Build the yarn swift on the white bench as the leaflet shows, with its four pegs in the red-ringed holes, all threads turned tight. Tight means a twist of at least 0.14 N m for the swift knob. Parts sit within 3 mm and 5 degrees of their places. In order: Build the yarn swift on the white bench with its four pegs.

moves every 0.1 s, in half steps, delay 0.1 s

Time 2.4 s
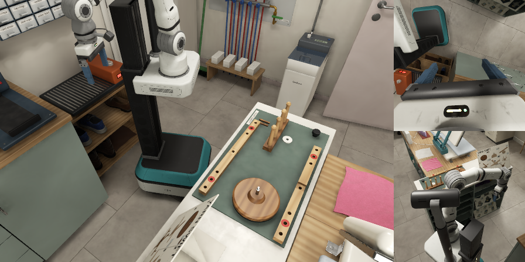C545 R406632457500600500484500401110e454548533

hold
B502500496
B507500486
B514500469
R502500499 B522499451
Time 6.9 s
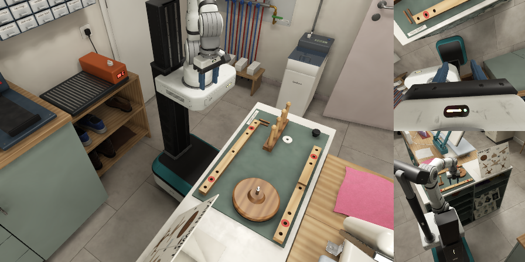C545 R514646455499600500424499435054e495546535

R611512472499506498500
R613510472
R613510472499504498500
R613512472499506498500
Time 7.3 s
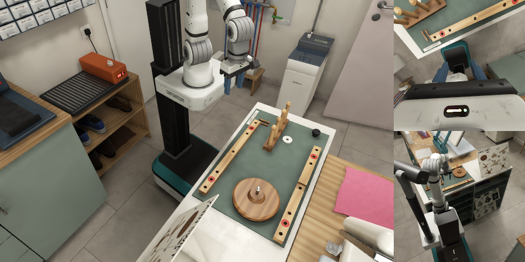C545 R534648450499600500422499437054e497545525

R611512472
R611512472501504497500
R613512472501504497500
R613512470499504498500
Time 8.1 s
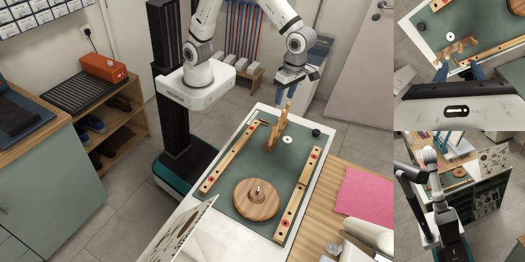C545 R580653441499600500418499443054e521551501

R554504486
R538504492
R520502497
R510500498
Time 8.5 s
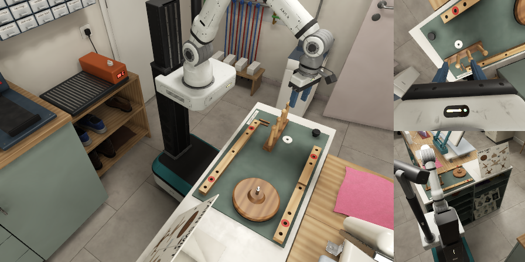C545 R591654438500600500418500443054e529555496

hold
hold
hold
R501524497503500501500
R504554494505500502500
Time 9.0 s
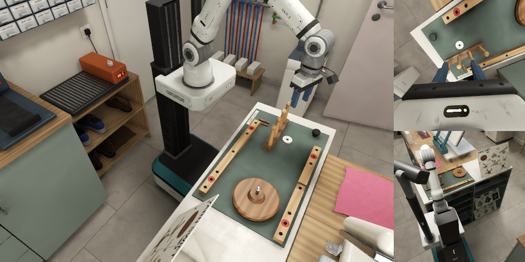C545 R591654438500600500418500443054e530556494

R509582490508500503500
R511596489508500505500
R507602491509500507500
R505600492511500506500
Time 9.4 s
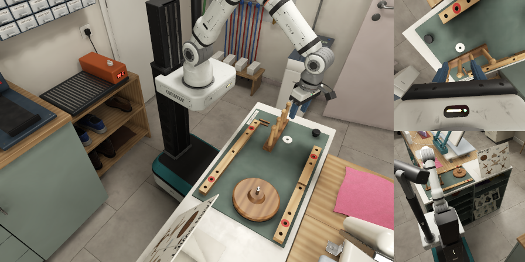C545 R593669437497600505418500443054e537562488

R500586496508500505500
R497566497506500504500
R496544501
R498528501503502501500
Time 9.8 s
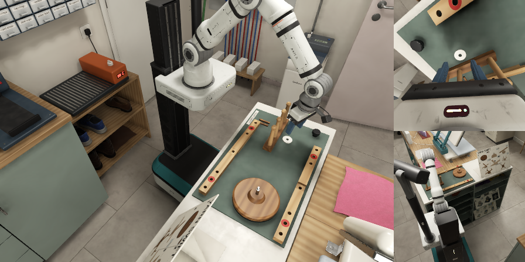C545 R593688436492599511418500443054e545571479

R500516500
R500508500500500500500
hold
hold
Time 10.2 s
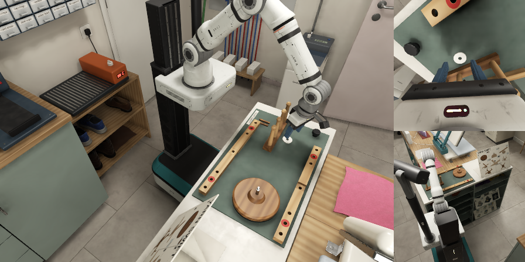C545 R593692436492599513417500444054e547573477

hold
R497518503
R494536507
R492544507500498500500
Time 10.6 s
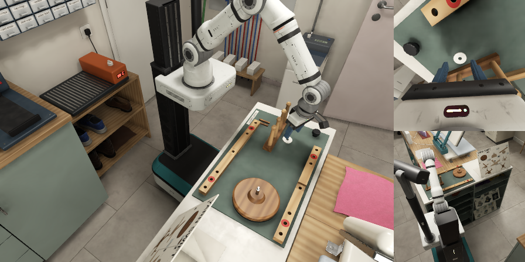C545 R593694436492599513418500443054e548575476

R494540507
R495530504
R497520503
R498510501
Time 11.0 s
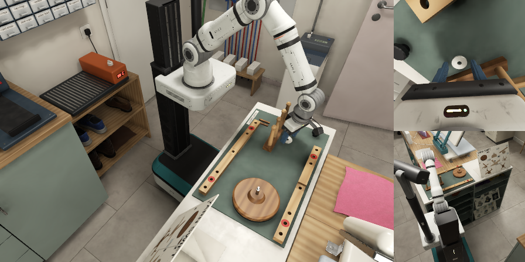C545 R592702437492599512418500443054e549577475

hold
R500502500
R500502500500500500460
R500502500500500500460
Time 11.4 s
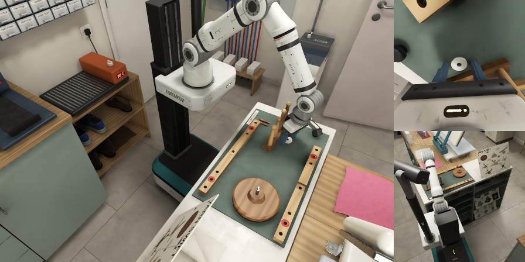C545 R591703437492599512418500443054e550578474

R500502500500500500460
R501502502500500500460
R501502502500500500462
hold
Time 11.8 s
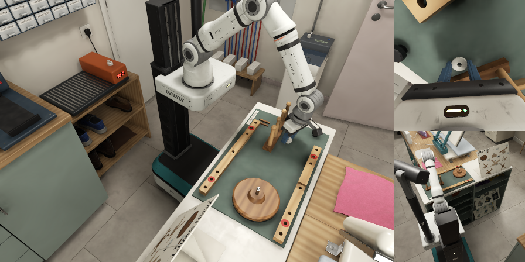C545 R591703437492599512418500443037e550578474

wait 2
R499476496501504502500
R496448489501508502500
R489430466500512500500
R479430444500518500500
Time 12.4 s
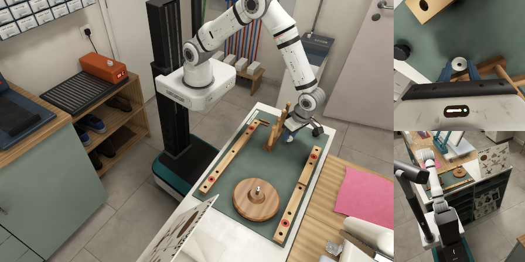C545 R591698436491599512416500445037e548575475

R469440424502524499500
R462450412500526500500
R455460406500528500500
R450468403500530500500
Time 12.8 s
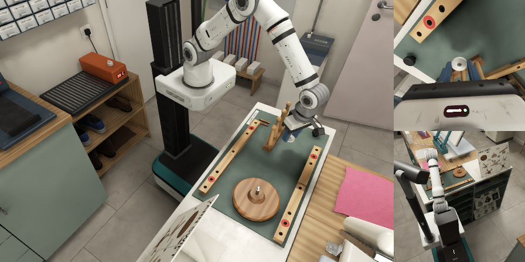C545 R585684419494599514408500461036e539574470

R447476405500532500500
R445478406498534501500
R441482407498534501500
R436486407498532501500
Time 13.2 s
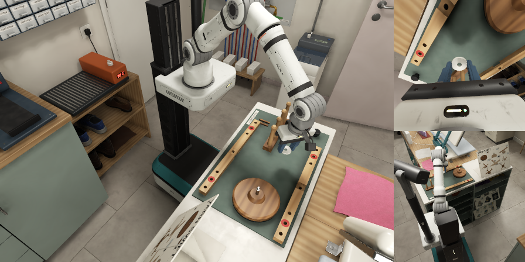C545 R575679401497599515402500481036e534577462

R433492410500530500500
R432494412500530500500
R432496417498526501500
R435498424498522501500
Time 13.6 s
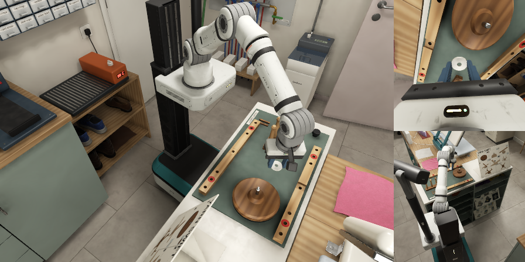C545 R560677379501599515400500506036e526587450

R442500439500518500500
R452504454500514500500
R467508470498508501500
R478510483499504503500
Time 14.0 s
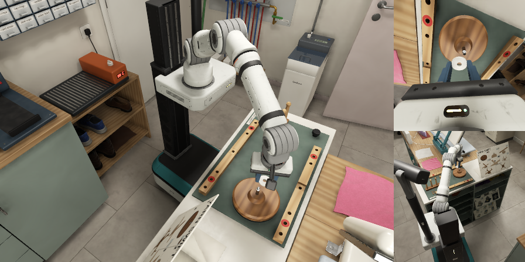C545 R550677368503599515402500517036e522592444

R490512491
R497512497
R500508500
R501504502
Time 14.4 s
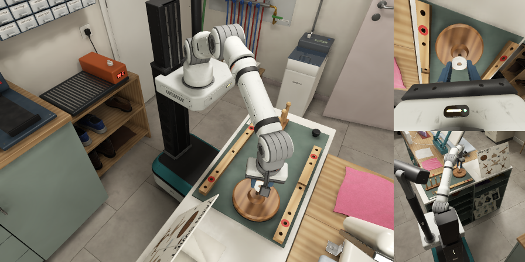C545 R547680365502599515402499519036e521595442

hold
R500502500
hold
hold
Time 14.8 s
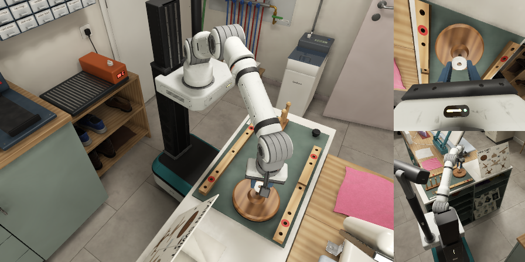C545 R547680365502599515402499519036e521595442

hold
R499500503
R497504503
R497508503
R499510503
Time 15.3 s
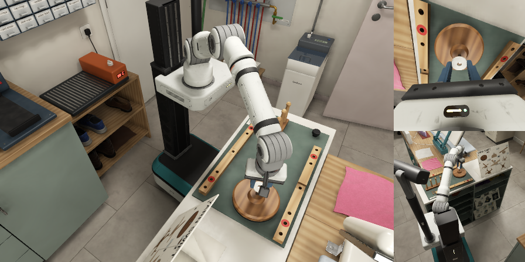C545 R547681366502599515402499519036e521595442

R498510501
R498510501
R498512501
R501512502
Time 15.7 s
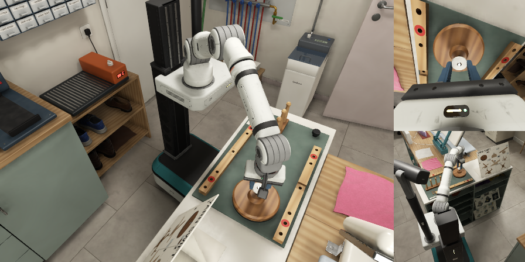C545 R547683366502599515402499519036e521595442

R500512500
R500510500
R500510500
R500510500
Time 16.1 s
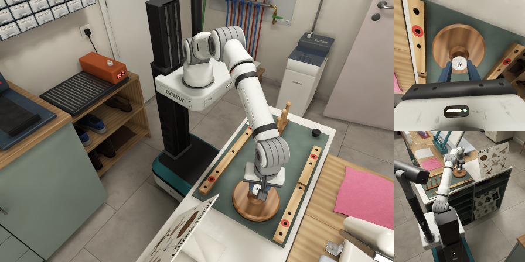C545 R547686366502599515402499519036e521596441

R500512500
R500510500
R500510500
R500510500
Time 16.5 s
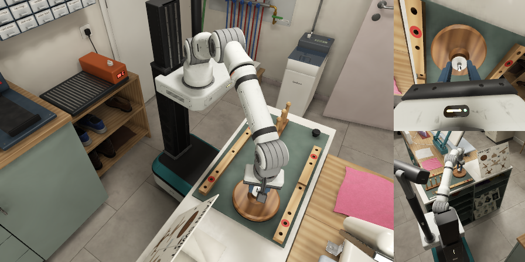C545 R547688366502599515402499519036e521597441

R500512500
R500510500
R501510502
R501508502
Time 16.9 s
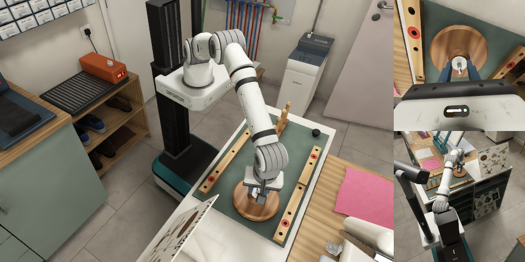C545 R547691366502599515402499519036e521598440

R500506500
hold
R500500500
hold
hold
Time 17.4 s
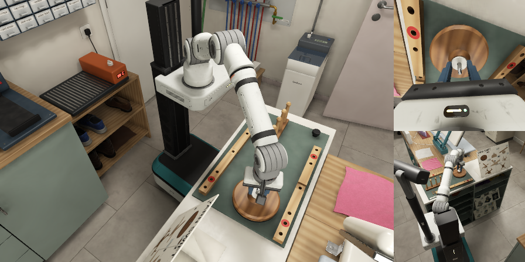C545 R547691366502599515402499519036e521599440

hold
hold
hold
R500500500500500500512
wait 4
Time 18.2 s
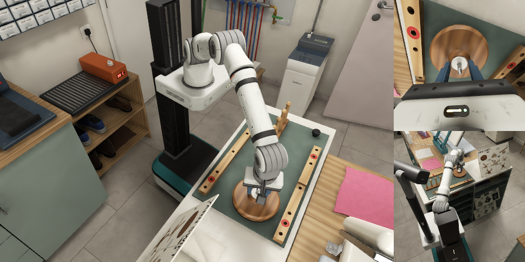C545 R547691366502599515402499519048e521599440

R501492502
R501484504500502500500
R512482515497504499500
R527488531496508500494
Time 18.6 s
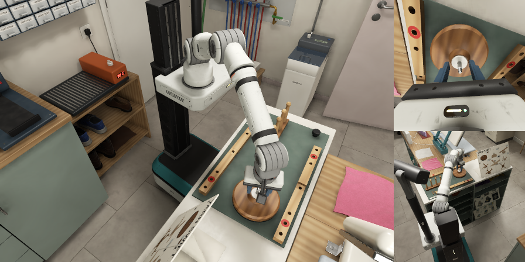C545 R547690366502599515402499520048e521598441

R547494538494514502500
R563500536494518502500
R573506523493522503500
R578508513491524504500
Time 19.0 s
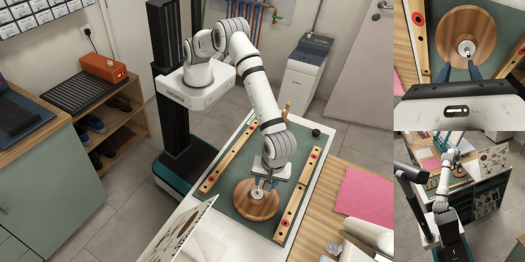C545 R556688373503599511404500529042e525591446

R584510500491524504500
R586512489491526504500
R576512482493522503500
R563512480494516502500
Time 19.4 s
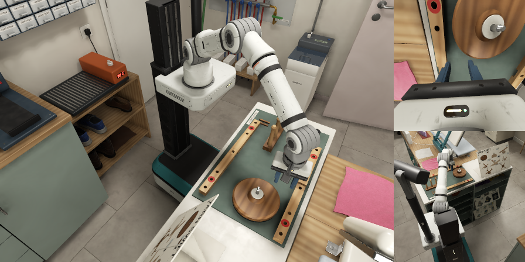C545 R573690374501600504411500545042e534594448

R543508484494510502500
R527508487496506500500
R514504492497504499500
R507504495
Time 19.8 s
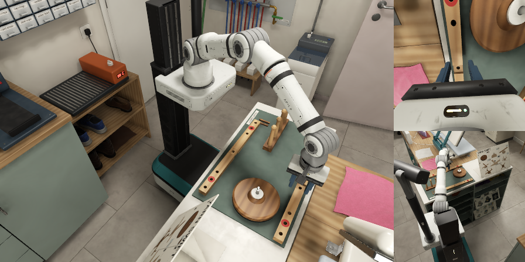C545 R584693371500600500415500553042e541602447

hold
R502500499
hold
hold
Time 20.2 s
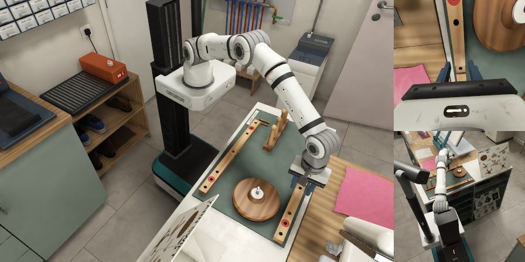C545 R584693370500600500416501554042e541602446

R498524501
R499544503501500502500
R499548503
R501534502500500500460
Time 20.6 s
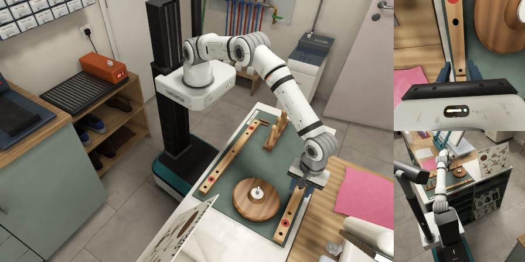C545 R584698370500600500416500554042e541605446

R498520501500500500460
R498510501500500500460
R500504500500500500465
hold
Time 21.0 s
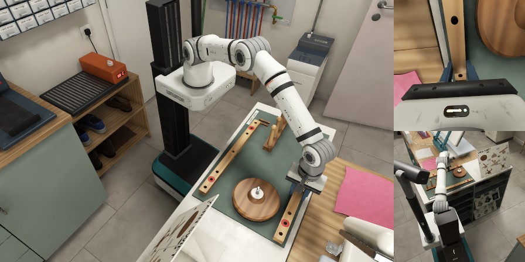C545 R584703370500600500416500554030e542607445

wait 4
R500476500
R497446499500502500500
R492416497500514500500
R484404491500526500500
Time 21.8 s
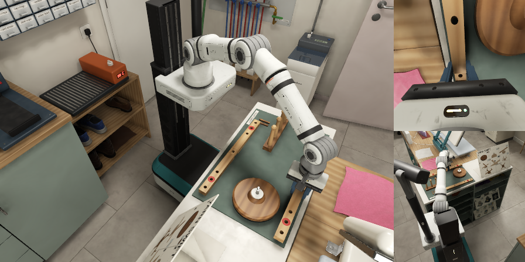C545 R584698370500600500416500554029e541604446

R473412485500532500500
R460430485500534500500
R445450485500534500500
R435460486500534500500
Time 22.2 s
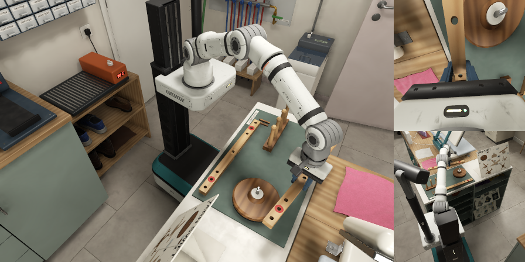C545 R579681368500600500430500571029e537597447

R427472489502536499500
R426478492500536500500
R423484495500536500500
R421488496500536500500
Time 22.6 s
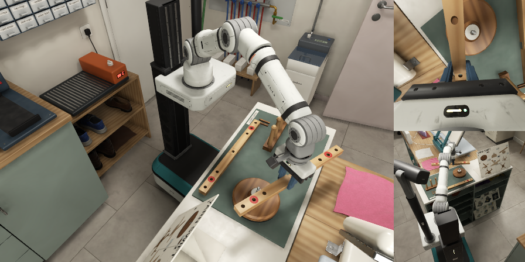C545 R564674365500600500450500587029e529591448

R420494498500534500500
R423500501500530500500
R432508502500526500500
R445514502500520500500
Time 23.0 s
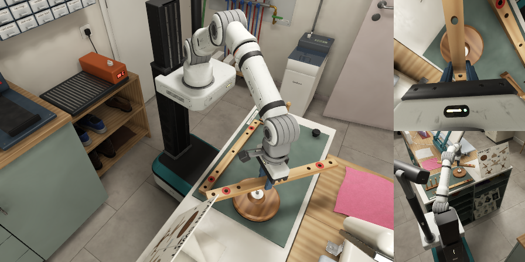C545 R548673364500600500473500596029e521586448

R465522503500514500500
R482524503500508500500
R494520502
R500514500
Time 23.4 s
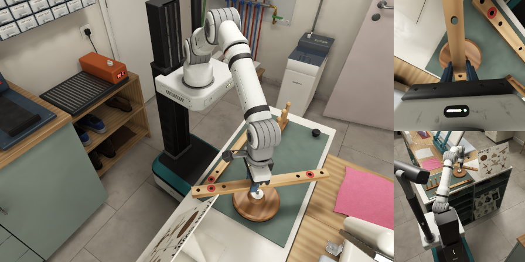C545 R540677364500600500484500599029e517585448

R500508500
R500504500
hold
hold
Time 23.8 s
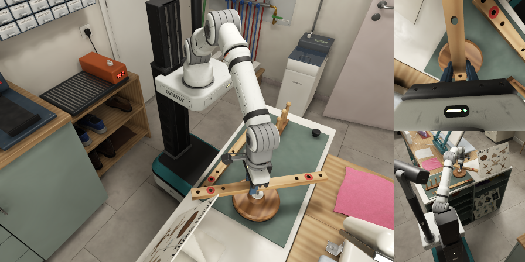C545 R539680364500600500484500599029e517586447

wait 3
R499500503
R500504504
R500508504
R499510503
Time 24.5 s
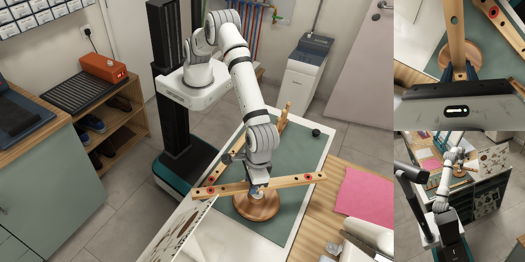C545 R539681365500600500484500599029e517586448

R499510503
R500508500
R500508500
R500510500
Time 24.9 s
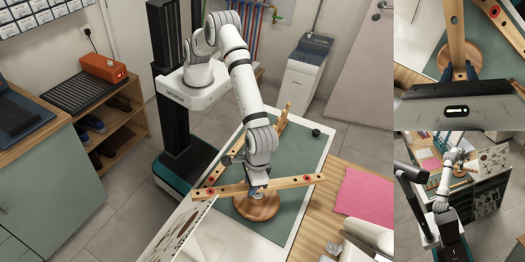C545 R539683365500600500484500599029e517587447

R500510500
R500508500
R500508500
R501510502
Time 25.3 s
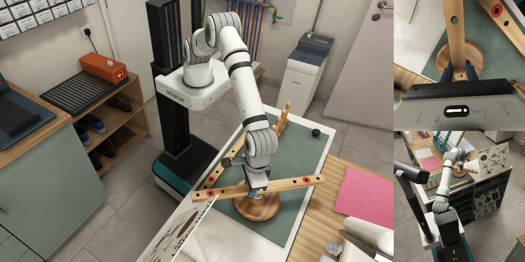C545 R539686365500600500484500599029e517588446

R501510502
R501510502
R500510500
R500510500
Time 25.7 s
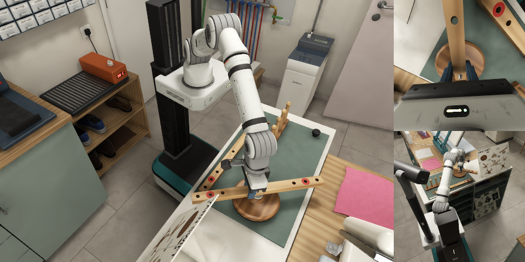C545 R539688365500600500484500599029e518588446

R500508500
R501506502
R501504502
hold
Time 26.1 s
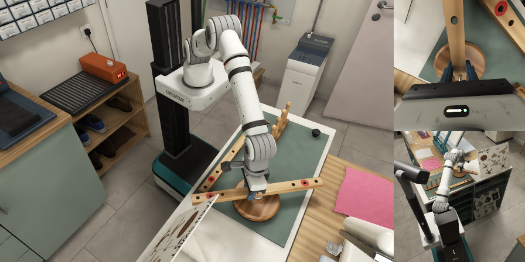C545 R539690365500600500484500599029e518589445

R500500500
hold
hold
R500500500500500500513
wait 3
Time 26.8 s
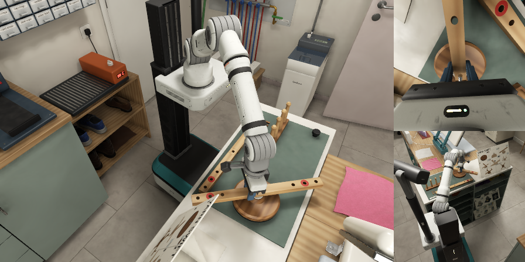C545 R539690365500600500484500599033e518589445

hold
hold
R499486503500498500500
R497464503500494500500
R492452512500488500500
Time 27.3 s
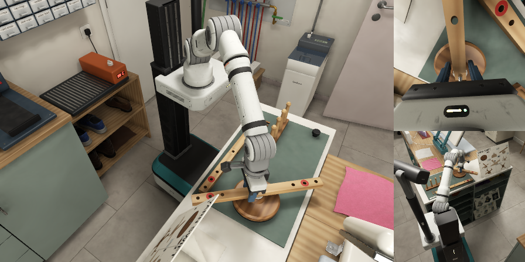C545 R539688365500600500483500599042e517588446

R482460526500484500500
R474476544500476500500
R470494561500468500500
R472510573500464500500
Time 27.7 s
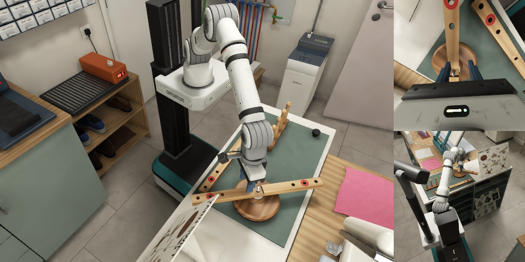C545 R535681371500600499469501595042e514579453

R475518576500462500500
R481520574503462501500
R485522574503460501500
R491524576500460500500
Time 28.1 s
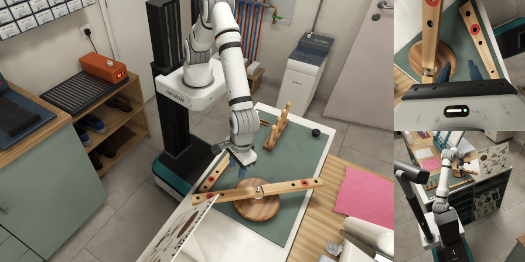C545 R530684385500600500447500585042e512572459

R492524580500462500500
R493522578500466500500
R497520570500470500500
R499516558502476499500
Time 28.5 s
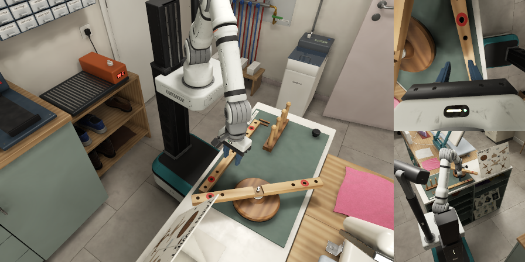C545 R528690403500600499424500565042e512565468

R499512543503484501500
R501510525500492500500
R501508515500496500500
hold
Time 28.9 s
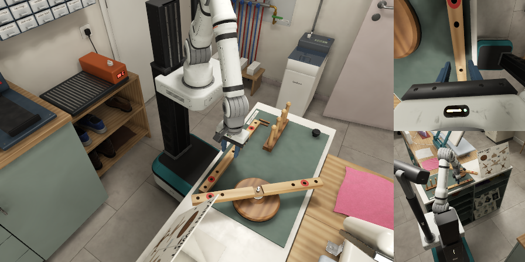C545 R528693411500600499418500557042e512564470

hold
hold
hold
R500518500
R500534500
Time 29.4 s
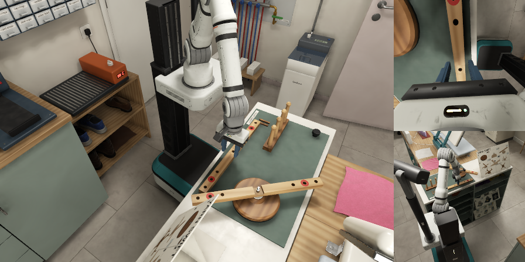C545 R528693411500600500418500557042e512564470

R500540500
R500534500
R501526502
R500518500500500500460
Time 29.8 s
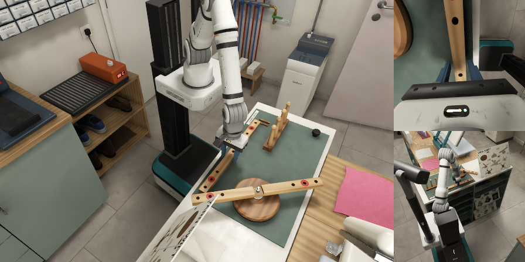C545 R528700411500600500418500557042e513567465

R500510500500500500460
R500504500500500500460
R500500500500500500460
hold
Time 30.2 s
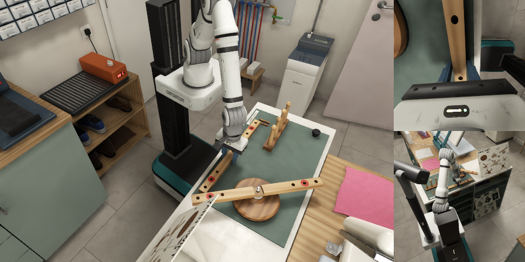C545 R528703412500600500418500557030e514569464

hold
hold
hold
R500470500
R499438498
